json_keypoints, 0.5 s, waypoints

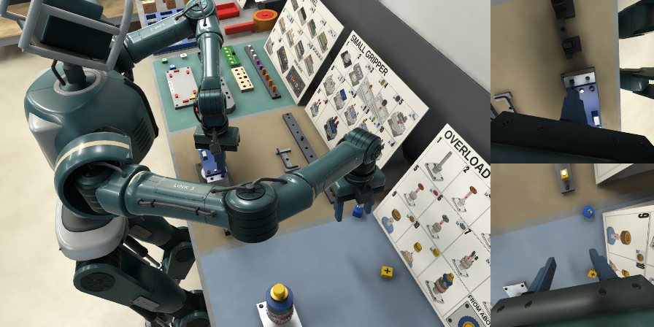R 567 -282 109, 0 -1 -100, 100 0 0, 63. L 308 -6 94, 0 0 -100, -90 43 0, 0. Base. Camera 200 -889 938, 14 71 -69, 96 -26 -7
{"right": {"points": [566.9, -281.1, 228.5, 525.8, -281.9, 108.4, 608.5, -281.9, 108.6]}, "left": {"points": [307.2, -6.2, 214.2, 298.6, -1.7, 94.1, 316.6, -10.4, 94.2]}, "base": [0.0, 0.0, 0.000]}

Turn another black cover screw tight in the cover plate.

{"right": {"points": [567.2, -282.8, 227.7, 525.8, -281.8, 107.7, 608.5, -282.1, 107.7]}, "left": {"points": [308.0, -7.6, 210.2, 309.6, 2.5, 90.2, 307.8, -17.8, 90.2]}, "base": [-0.1, 0.0, 0.000]}
